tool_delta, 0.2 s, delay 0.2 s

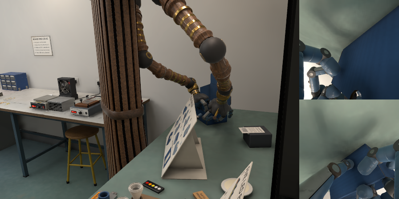R 388 592 1546, -4 85 53, -28 -52 81, 13, tips 0 1 178, 34 0 132, 1 34 128, -100 0 179. L 347 588 1577, 30 69 -66, 9 67 74, 15, tips 0 0 179, 34 0 132, 0 -35 132, -34 0 132. Base. Camera 629, -1 27 96, 100 5 0

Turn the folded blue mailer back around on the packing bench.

R497494511502505494501t500501499i500500500m499500503r500500500 L500499500501502501499i500500500m500500500r500500500 B500500500
